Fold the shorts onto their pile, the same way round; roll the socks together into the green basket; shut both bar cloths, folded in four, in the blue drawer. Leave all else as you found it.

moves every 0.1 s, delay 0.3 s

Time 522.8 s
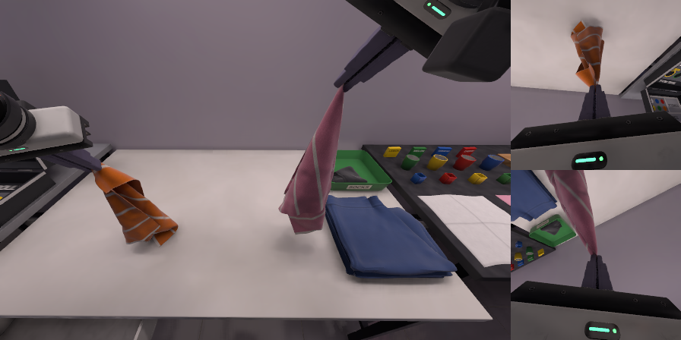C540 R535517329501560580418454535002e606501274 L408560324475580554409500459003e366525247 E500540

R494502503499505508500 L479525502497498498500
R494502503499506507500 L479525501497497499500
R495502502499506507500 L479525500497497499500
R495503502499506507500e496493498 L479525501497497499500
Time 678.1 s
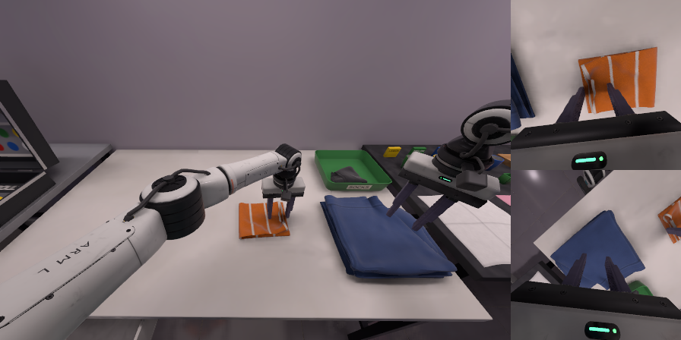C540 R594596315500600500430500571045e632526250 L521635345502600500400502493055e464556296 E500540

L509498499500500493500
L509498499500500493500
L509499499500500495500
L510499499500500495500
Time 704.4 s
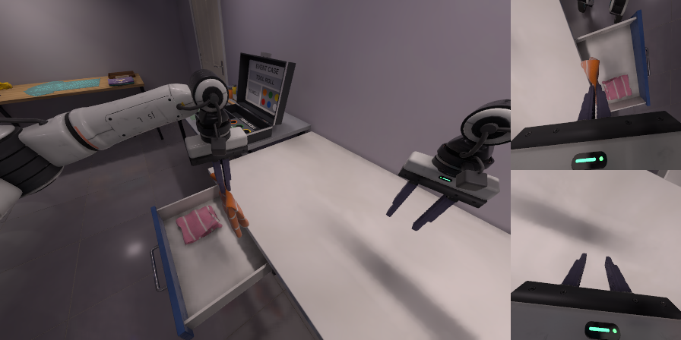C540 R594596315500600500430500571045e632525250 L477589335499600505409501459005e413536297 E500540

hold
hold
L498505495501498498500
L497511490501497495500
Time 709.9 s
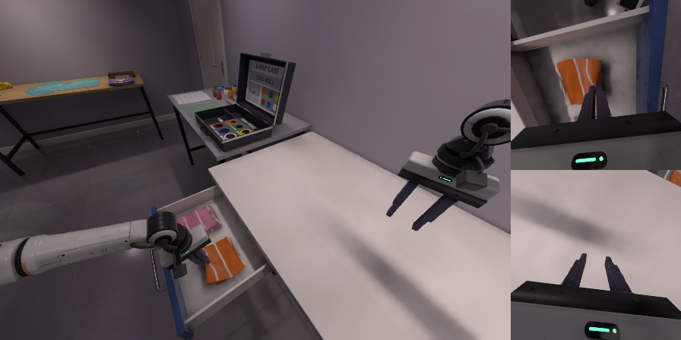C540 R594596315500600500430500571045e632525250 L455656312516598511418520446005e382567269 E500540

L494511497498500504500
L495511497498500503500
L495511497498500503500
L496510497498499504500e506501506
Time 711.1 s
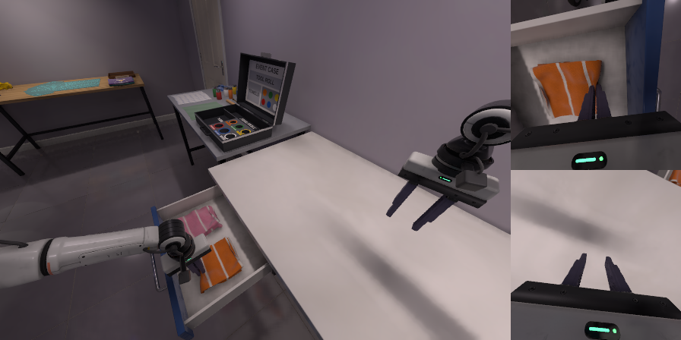C540 R594596315500600500430500571045e632525250 L450667309506600504416507446005e386570272 E500540

L494498496
L495497496
L496496497
L496494499
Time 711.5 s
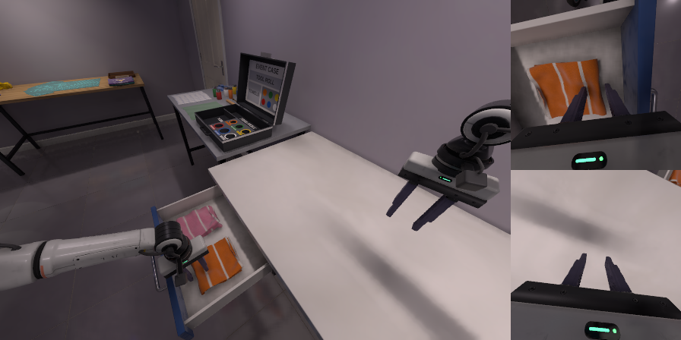C540 R594596315500600500430500571045e632525250 L448667307506600504416507446045e385569270 E500540

L498489500
L500483499
L500479500
L500480500
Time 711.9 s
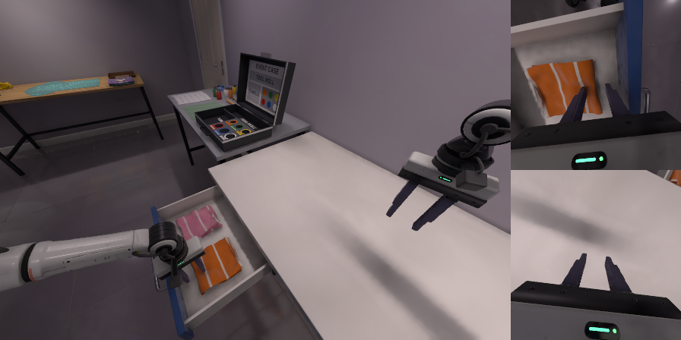C540 R594596315500600500430500571045e632525250 L446665306506600504416507446046e382568269 E500540

L500488500
hold
hold
hold
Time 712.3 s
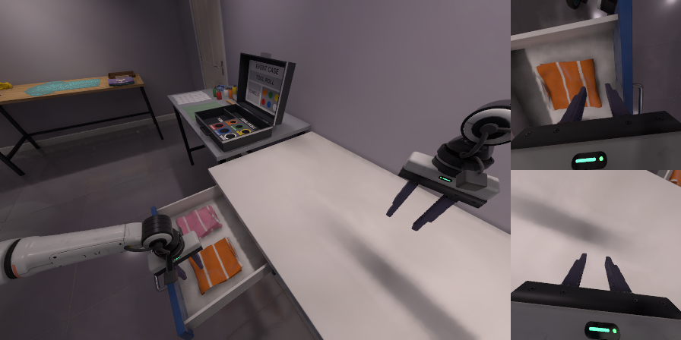C540 R594596315500600500430500571045e632525250 L446657306506600504416507446046e380565268 E500540

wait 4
L500488500500500500485
L498475500500500501500
L495471501499500502500
L494474502
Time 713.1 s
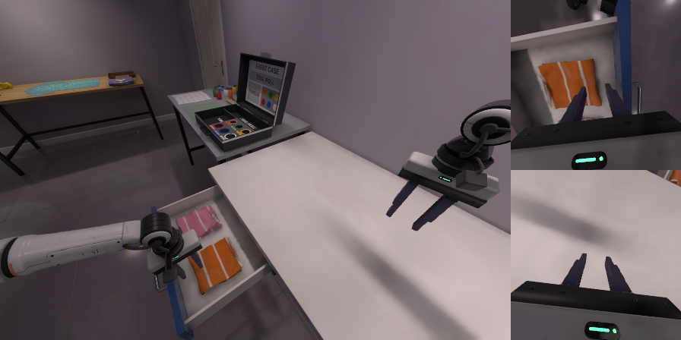C540 R594596315500600500430500571045e632525250 L446655306506600504416507446046e380563268 E500540

L491478502498500501500
L487481502498500502500
L479484503499500502500
L471487503499500502500
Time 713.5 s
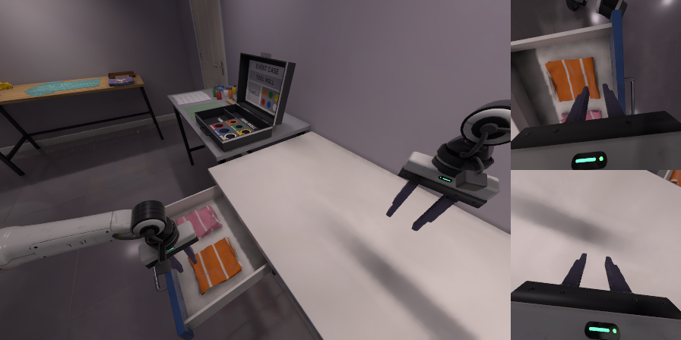C540 R594596315500600500430500571045e632525250 L444644306504600503416505446031e378560268 E500540

L465489503
L463492503499500501500
L466497502499500501500
L470501502
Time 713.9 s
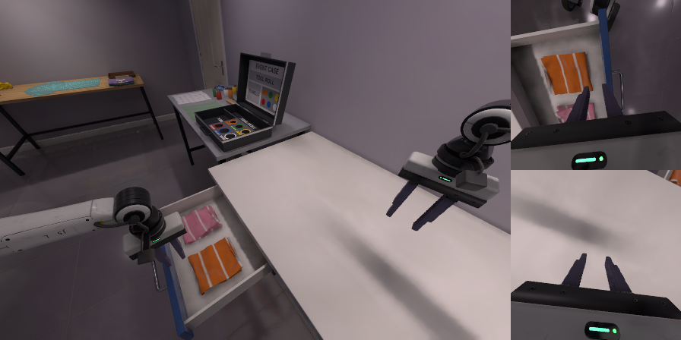C540 R594596315500600500430500571045e632525250 L435637307502600501416502446031e374555264 E500540

L474508501
L476514500500500501500
L479518500
L482518500
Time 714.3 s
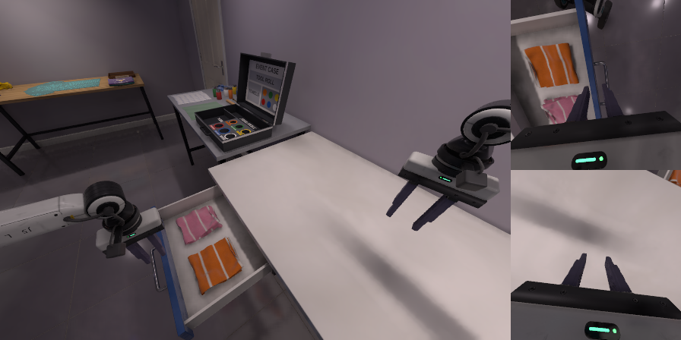C540 R594596315500600500430500571045e632525250 L421635308501600500416501446031e369551256 E500540

L490512500
L497504500
hold
hold
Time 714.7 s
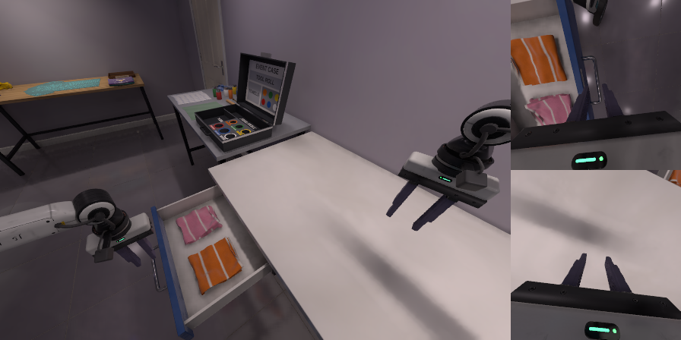C540 R594596315500600500430500571045e632525250 L411643308500600500416500446031e367551252 E500540

L500505500
L499510501
L499513501
L499514500
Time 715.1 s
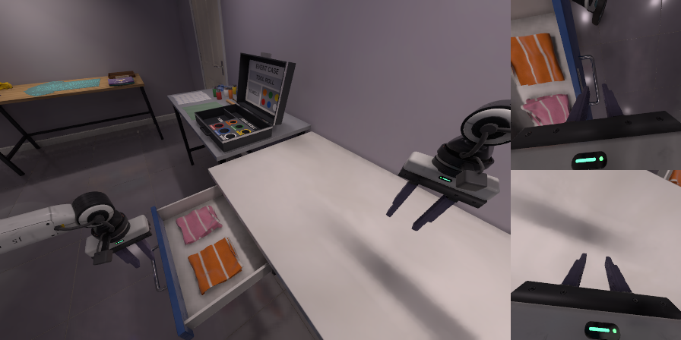C540 R594596315500600500430500571045e632525250 L410644309500600500416500446031e367551252 E500540

L499515500
L499516500
L500517500
L500517500500500500500e504504507
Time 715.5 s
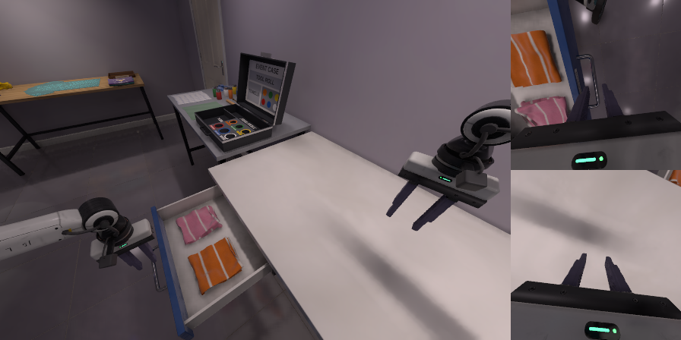C540 R594596315500600500430500571045e632525250 L410650309500600500416500446031e368554253 E500540

L500517500
L500516501
L500515500
L500514499
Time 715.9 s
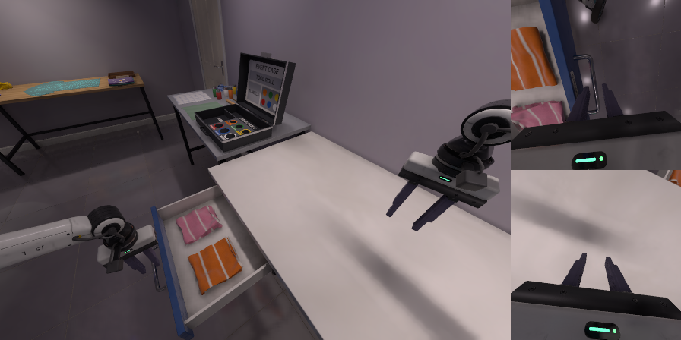C540 R594596315500600500430500571045e632525250 L410658309500600500416500446031e370556255 E500540

L500513500
L500511500
L500507500
L500502500
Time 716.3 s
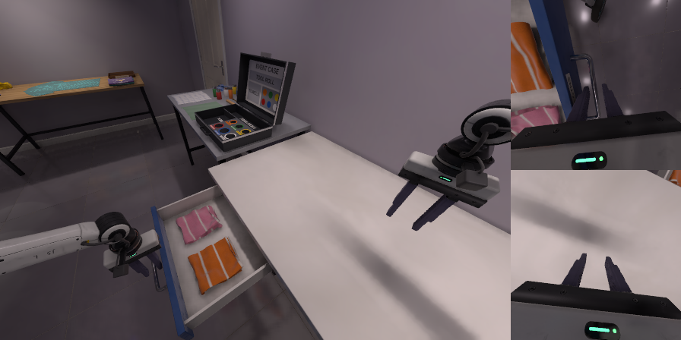C540 R594596315500600500430500571045e632525250 L410664309500600500416500446031e371558256 E500540

hold
hold
hold
hold
hold
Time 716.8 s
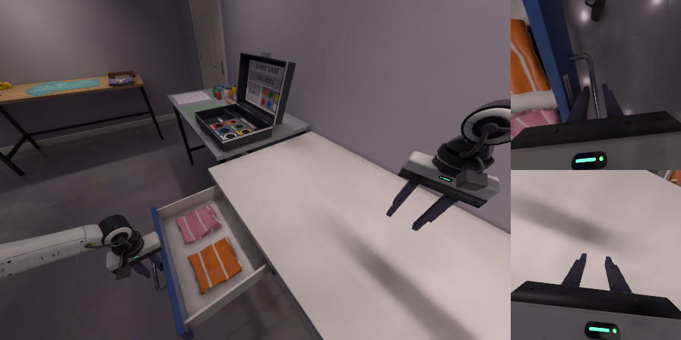C540 R594596315500600500430500571045e632525250 L410666309500600500416500446031e372560257 E500540

L499499501
hold
L500500500
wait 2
L501500500500500500495
L501500501
L501500501
L501500501
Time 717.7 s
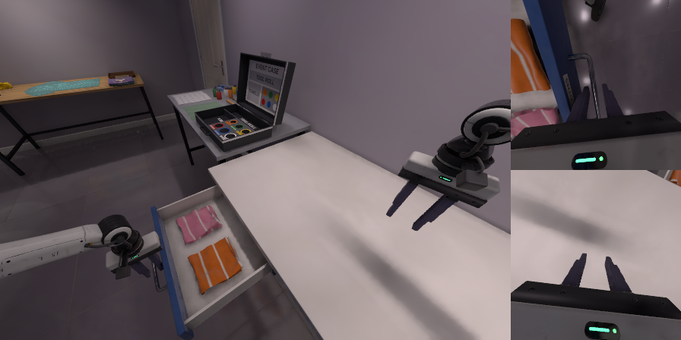C540 R594596315500600500430500571045e632525250 L410666309500600500416500446031e372559257 E500540

hold
L500500500500500500495
L500500500
L500500500500500500495
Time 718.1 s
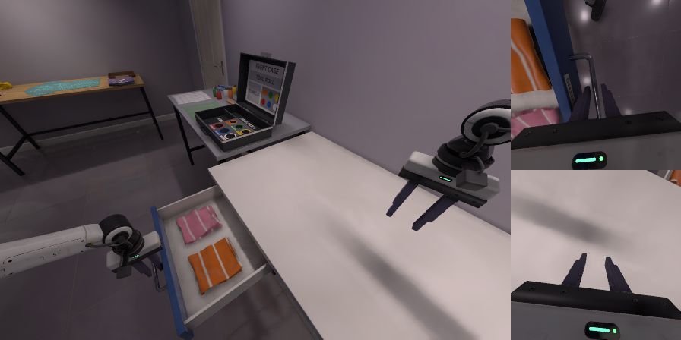C540 R594596315500600500430500571045e632525250 L410666309500600500416500446026e372560257 E500540

hold
L500500500500500500495
hold
L500500500500500500497
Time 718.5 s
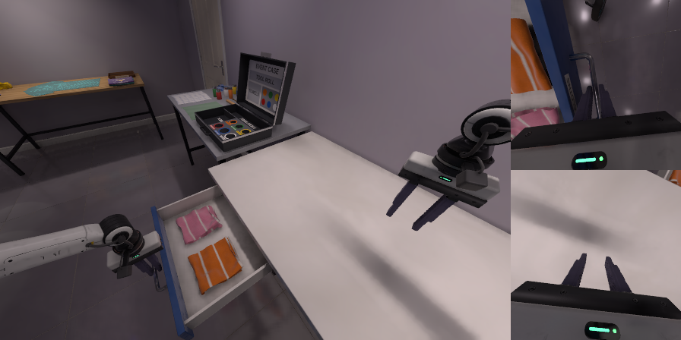C540 R594596315500600500430500571045e632525250 L410666309500600500416500446016e372560257 E500540

hold
L500500500500500500497
L501500500500500500497
L502500501500500500497
L505500503500501500497
L508500505500501500497
L511500507500500500504
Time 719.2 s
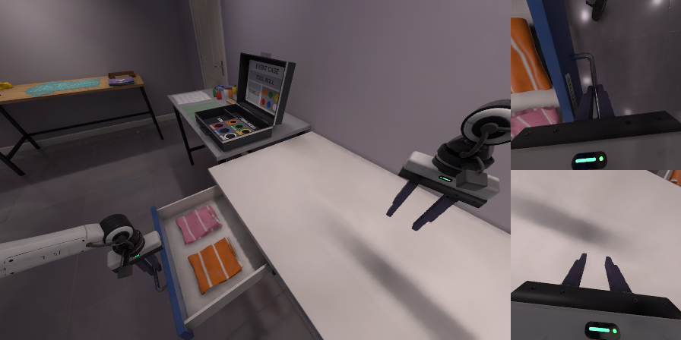C540 R594596315500600500430500571045e632525250 L410666309500600500416500445012e372560257 E500540

L513500509
L517500511
L519500512
L521500513
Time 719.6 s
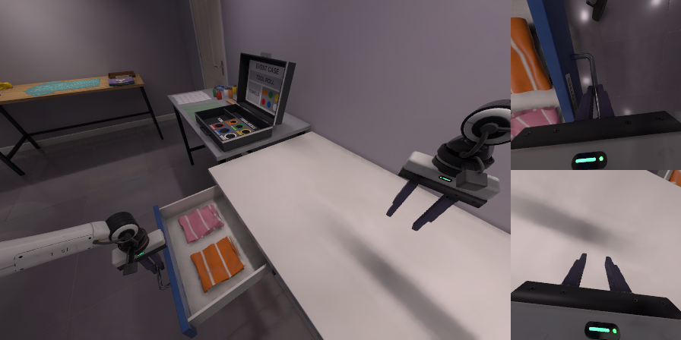C540 R594596315500600500430500571045e632525250 L413666311499600499416499445012e373561259 E500540

L522500514
L523500515
L523500515
L522500514
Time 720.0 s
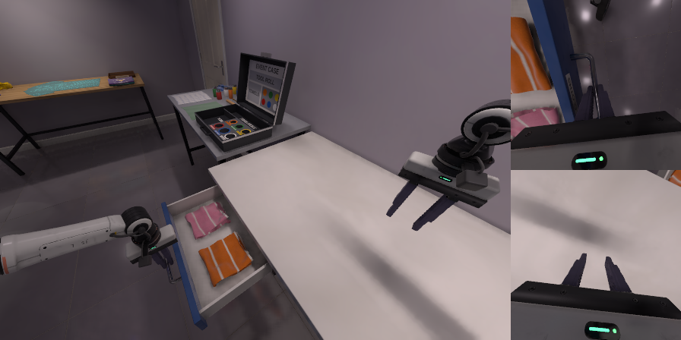C540 R594596315500600500430500571045e632525250 L421666316499600499417498445012e379564266 E500540

L522500514500501499500
L522500514
L523500515
L522500515
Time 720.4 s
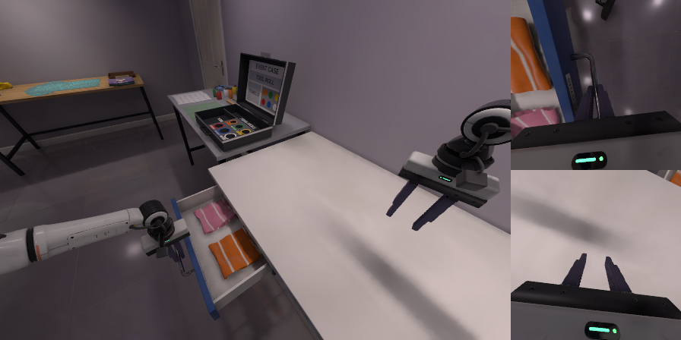C540 R594596315500600500430500571045e632525250 L428666321499600499417498445012e383566271 E500540

L522500514
L522500514
L523500515
L523500515
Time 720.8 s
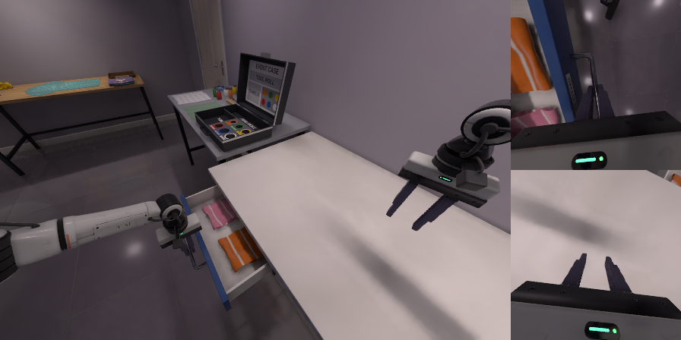C540 R594596315500600500430500571045e632525250 L437666326498600498416498445012e390568277 E500540

L522500514500501500500
L521500514
L522500514
L522500514
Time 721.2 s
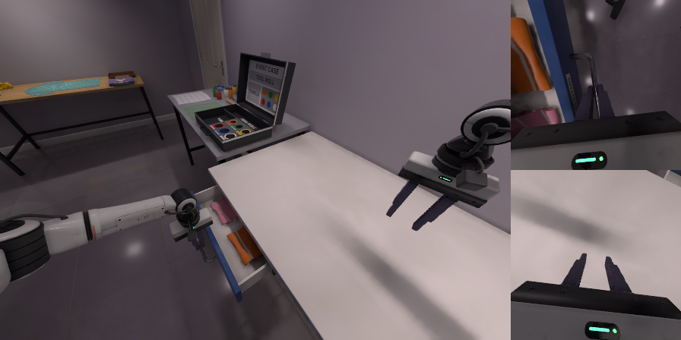C540 R594596315500600500430500571045e632525250 L446666333498600498416497445012e400570284 E500540

L521500513500501499500
L519500512
L518500512
L517500511
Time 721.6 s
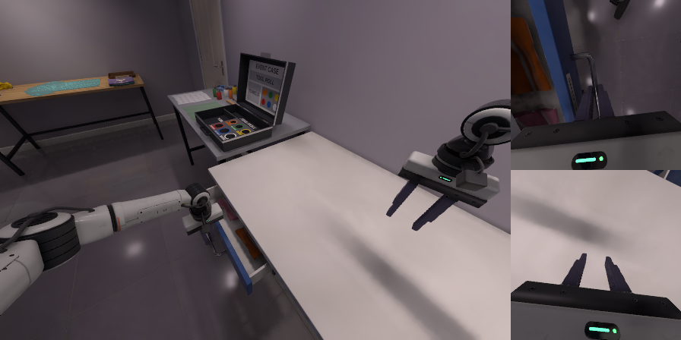C540 R594596315500600500430500571045e632525250 L453666337498600497416497445012e407571287 E500540

L516500510
L514500509
L512500508
L510500507500501500500
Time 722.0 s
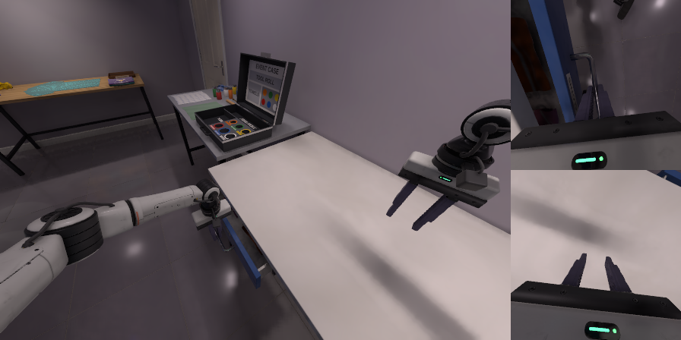C540 R594596315500600500430500571045e632525250 L461666342498600497416496445012e416571291 E500540

L509500506
hold
hold
hold
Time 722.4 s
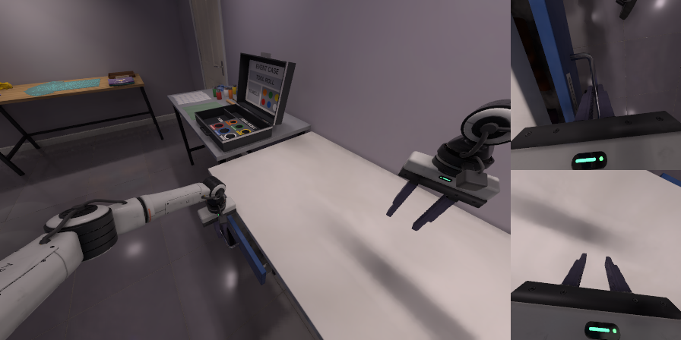C540 R594596315500600500430500571045e632525250 L464666344497600496416496445012e421572292 E500540

L503500502
L504500503502501499500
L505500504502501498500
L506500504502501498500
L506500504502501498500
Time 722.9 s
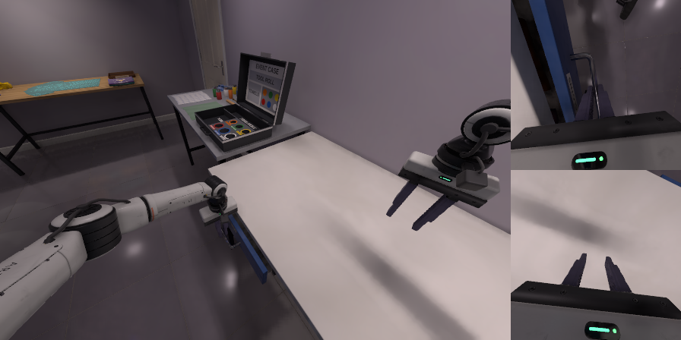C540 R594596315500600500430500571045e632525250 L465666345498600497416496445012e422572292 E500540

L506500504502501498500
L506500504502501498500
L506500504502501498500
L506500504502501498500
